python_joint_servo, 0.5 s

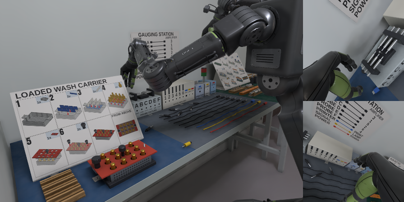R joints 111 11 -86 107 -105 96 -85, 425 51 362, 0 0 -100, 100 0 0, 96, tips 15 -12 123, 21 106 124, 4 106 125, -13 107 122, -28 104 102. L joints 37 53 -17 89 39 -81 6, 544 475 186, -6 23 -97, -100 -5 5, 46, tips 15 -16 124, 24 -77 125, 6 -78 125, -10 -40 66, -21 -39 59. Torso joints 471. Base. Camera -444 750 394, 89 -36 -29, -39 -92 -6
right.servo_j([1.936, 0.187, -1.498, 1.861, -1.831, 1.668, -1.490])
right.gripper.move(0.096)
right.move_thumb(0.015, -0.012, 0.123)
right.move_index(0.021, 0.106, 0.124)
right.move_middle(0.004, 0.106, 0.125)
right.move_ring(-0.013, 0.107, 0.122)
right.move_little(-0.028, 0.104, 0.102)
left.servo_j([0.648, 0.918, -0.293, 1.549, 0.689, -1.409, 0.100])
left.gripper.move(0.046)
left.move_thumb(0.015, -0.016, 0.124)
left.move_index(0.024, -0.077, 0.125)
left.move_middle(0.006, -0.078, 0.125)
left.move_ring(-0.010, -0.040, 0.066)
left.move_little(-0.021, -0.039, 0.059)
torso.move(0.471)
base.move(0.000, 0.000, 0.000)

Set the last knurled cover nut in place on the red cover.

right.servo_j([1.937, 0.188, -1.496, 1.864, -1.830, 1.669, -1.488])
left.servo_j([0.805, 0.744, -0.273, 0.965, 0.662, -1.118, 0.047])
left.move_middle(0.006, -0.078, 0.126)
left.move_little(-0.022, -0.039, 0.058)
